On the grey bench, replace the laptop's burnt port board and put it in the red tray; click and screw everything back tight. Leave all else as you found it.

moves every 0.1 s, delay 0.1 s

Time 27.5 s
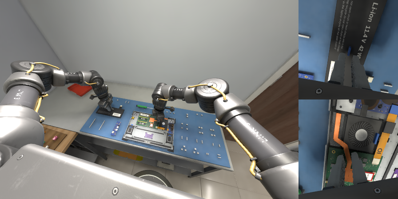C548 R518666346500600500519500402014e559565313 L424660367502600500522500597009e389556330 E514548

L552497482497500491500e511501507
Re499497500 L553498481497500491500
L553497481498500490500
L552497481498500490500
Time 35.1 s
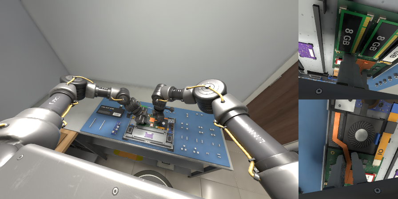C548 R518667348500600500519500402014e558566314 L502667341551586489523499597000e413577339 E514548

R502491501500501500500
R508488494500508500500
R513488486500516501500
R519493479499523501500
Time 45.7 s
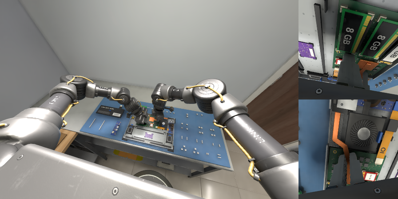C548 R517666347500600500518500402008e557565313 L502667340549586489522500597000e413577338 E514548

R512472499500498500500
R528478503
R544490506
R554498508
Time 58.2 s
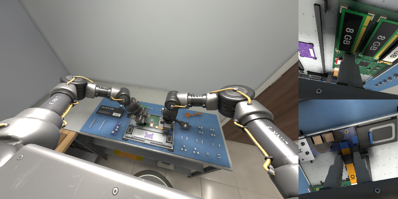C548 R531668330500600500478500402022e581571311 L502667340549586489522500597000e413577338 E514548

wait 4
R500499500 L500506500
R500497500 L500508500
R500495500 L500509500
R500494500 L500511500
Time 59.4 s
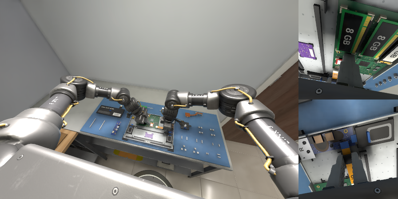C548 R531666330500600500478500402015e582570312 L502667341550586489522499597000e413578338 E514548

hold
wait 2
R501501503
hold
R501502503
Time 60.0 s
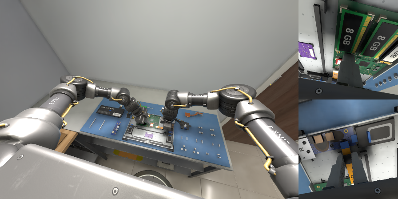C548 R531666330500600500478500402015e582570312 L502667341550586489522499597000e413578338 E514548

hold
hold
R500500501
hold
R500496502 L500506500
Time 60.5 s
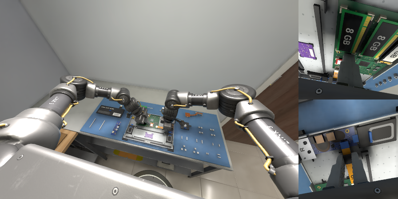C548 R531666330500600500478500402015e582570312 L502667341550586489522499597000e413578338 E514548

R501490501 L500499500
R505481499 L500485500
R511474496 L500470503500500501500
R526479489 L498469518502500508500
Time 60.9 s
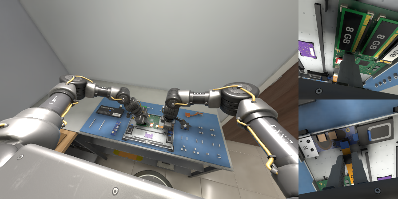C548 R531662329500600500478500402015e583567311 L501665340549586489522500597000e413576337 E514548

R540490482 L496479536504500515528e532465515
R551499480e549494485 L495490550505500520500
R553502481e549493482 L494497556505500522500
R551501481 L492499557505500522500
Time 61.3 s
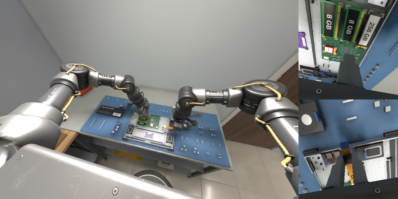C548 R546656324500600500478500402015e599562308 L500655353533594493522500597005e423563343 E514548

R548500480 L491499554505500521500
R545503480 L492505543504500517500
R540509483 L496514529503500512500
R526519489 L498519515
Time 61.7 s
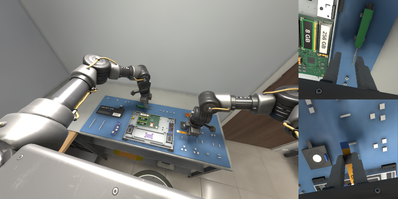C548 R567657316500600500478500402015e618561298 L496656374506600498522500597028e448558344 E514548

R512526496 L499517506501500503500
R502526499 L498510501
R500520500 L498504500501500500500
R500513499
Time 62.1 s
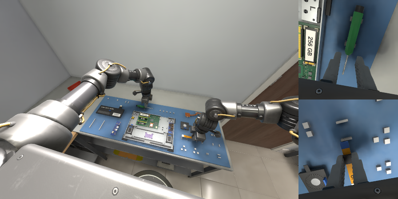C548 R574666313500600500478500402015e623567293 L496662378500600499522501597028e455563343 E514548

R501507499501500500510
R500503500501500500507
R500501500500500500500
hold
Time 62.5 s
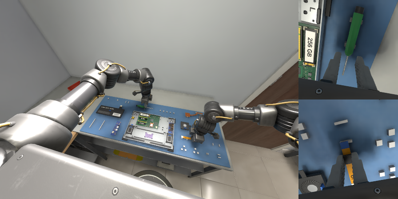C548 R574670313500600501478501402019e623570293 L496662378500600500522500597028e455563343 E514548

hold
hold
hold
hold
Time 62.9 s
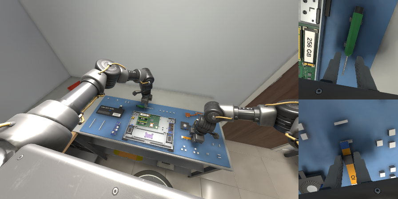C548 R574670313500600500478500402022e623570293 L496662378500600500522500597028e455563343 E514548

hold
R499499499
hold
hold
hold
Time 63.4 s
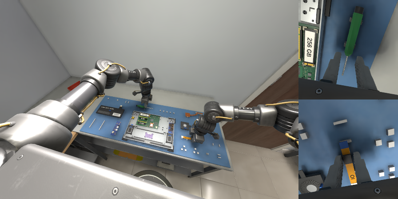C548 R574670312500600500478500402022e623570293 L496662378500600500522500597028e455563343 E514548

R500495500
R500489500
R499478500e501481503
R495471500
R479473502
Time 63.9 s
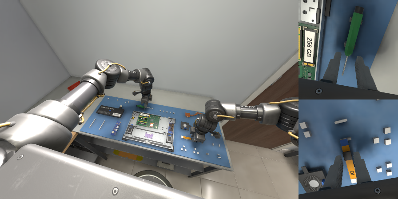C548 R574665312500600500478500402022e623566294 L496662378500600500522500597028e455563343 E514548

R463481504500500500491
R452491506
R449497507
R447500507 L500500500
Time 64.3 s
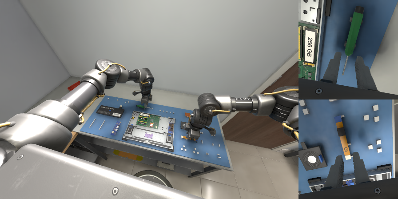C548 R561657314500600500478500402013e614562301 L496662378500600500522500597028e455563343 E514548

R449501506e452497521
R458505504e456493517
R469509503e466498511
R484512502
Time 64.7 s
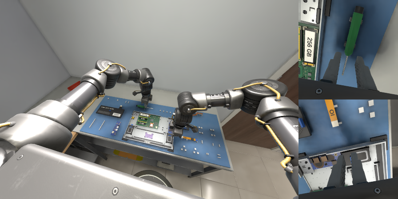C548 R540657316500600500478500402013e594562309 L496662378500600500522500597028e455563343 E514548

R495512501
R501508500
hold
hold
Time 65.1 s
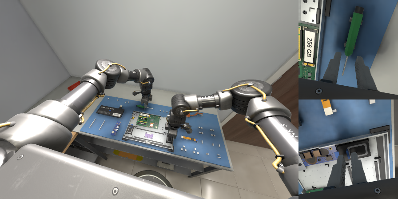C548 R536662317500600500478500402013e589564310 L496662378500600500522500597028e455563343 E514548

hold
hold
hold
R500503500 L500505500
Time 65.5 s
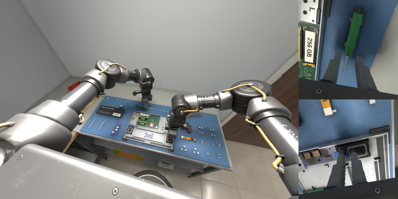C548 R536662317500600500478500402013e590564310 L496662378500600500522500597028e455563343 E514548

R500506500 L500510500
R500509500 L499513499
R500509501 L500513500500501500500
R500507500 L500512500
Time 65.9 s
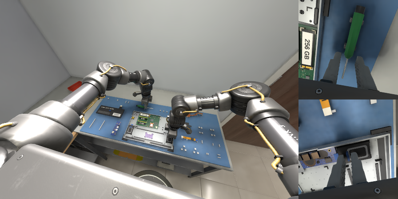C548 R536665317500600500478500402013e589567310 L496666378500600500522500597028e456566342 E514548

R500505499 L500510500
L500507499
hold
L500500500
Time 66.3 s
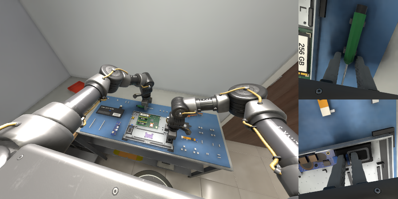C548 R536667317500600500478500402013e589568310 L496670378500600500523500597028e457568342 E514548

R500499501500500500487 L500499500500500500472
hold
R500500500
L500500500
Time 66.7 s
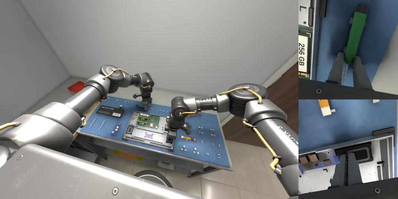C548 R536666317500600500478500402003e589568310 L496670378500600500523500597015e457568342 E514548

hold
hold
R500495500 L500495500
R500489500 L500488500
R504479501 L500480500
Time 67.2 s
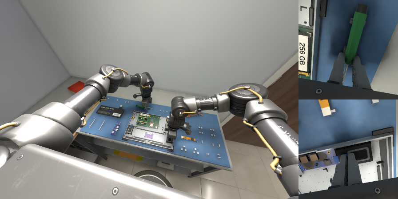C548 R536665317500600500478500402003e589567310 L496669378500600500523500597015e457568342 E514548

R512474502 L499476498
R528479507 L499476495501505500500
R543491511e536487489 L499481491502513502500
R551498513e541490485 L500485488503524503500e495477502
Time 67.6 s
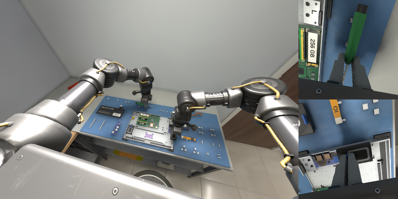C548 R547657320500600500478500402003e600560308 L496659376499600502531498595015e453560344 E514548

R553500514e540491483 L499487484505533504500
R552500513 L498487481506538505500
R552500513 L498487479506540505500
R552499513 L498488478506540505500e493484500
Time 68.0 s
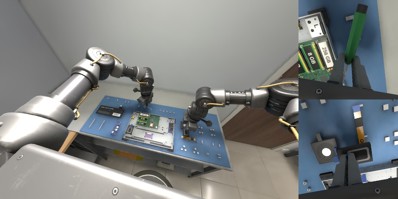C548 R566656325500600500478500402003e611557303 L495654370496599510570495572015e450551344 E514548

R552500513 L498489479506539505500e491488500
R551500513 L499490479507539505500e493488500
R546502513 L501490480507540504500e494486500
R534511509 L502492480510538501500
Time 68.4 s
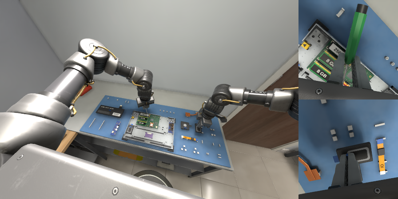C548 R587656331500600500478500402003e623555295 L494649361498598522598497521015e447545344 E514548

R520521505 L503494481514536497500e476502501
R508522502 L505496483518534493500e466513501
R502518501 L507497485520532489500
R499510500 L507497487519527488500
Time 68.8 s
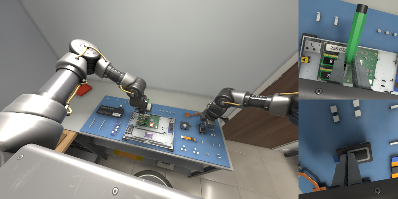C548 R595664333500600500478500402003e626559293 L496647354519590539595493468015e438545345 E514548

R499505500 L506497488516523489500
R499502500500500500510 L506497488514521491500
R500502499 L507498489514521491500
R500501499 L507498491514521491500
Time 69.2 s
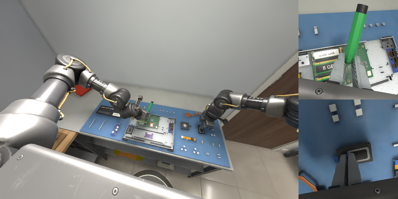C548 R595667333500600500478500402003e625561293 L499646348545576547578492437015e419557342 E514548

L507497492514520490500
L518496491516520485500e467548475
L533496490518520478500e486554478
L545495493518518473500e506557482
